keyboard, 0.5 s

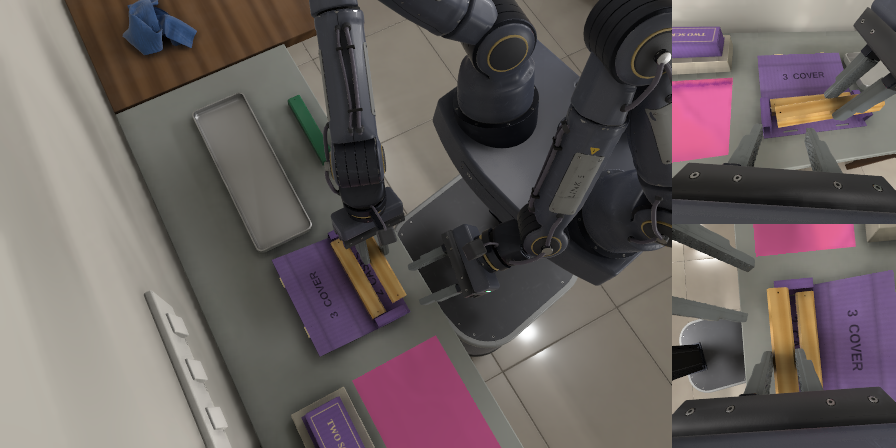R 66 954 311, 16 94 -31, -89 0 -46, 27. L 146 948 254, -74 64 -20, -27 0 96, 52. Base. Camera 1021, 0 93 36, 100 0 0

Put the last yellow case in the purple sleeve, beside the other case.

R> d3 f27 s4 k2 l2 x7
